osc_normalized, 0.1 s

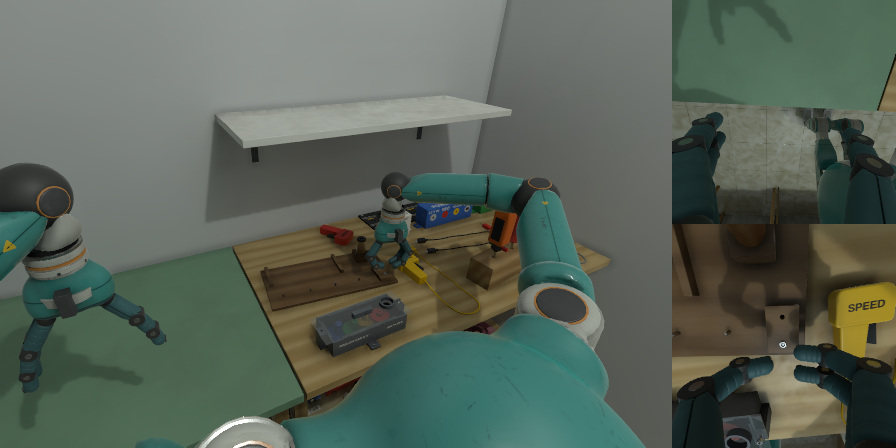R 551 -264 50, 0 1 -100, -10 -100 -1, 19, tips 0 -19 130, 12 17 131, -12 17 131. L 361 361 221, 0 0 -100, 0 -100 0, 126, tips 0 75 145, 12 -74 147, -12 -74 147. Base. Camera -94 239 617, 78 -41 -48, -46 -89 2

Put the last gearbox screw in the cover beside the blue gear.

[0.000, 0.000, 0.000, 0.000, 0.000, 0.000, 0.70, 0.000, 0.000, 0.000, 0.000, 0.000, 0.000, 0.000, 0.000, 0.000, 0.000, 0.000, 0.000, 0.000, 0.000, 0.000, -1.00, 0.000, 0.000, 0.000, 0.000, 0.000, 0.000, 0.000, 0.000, 0.000, 0.000, 0.000, 0.000]
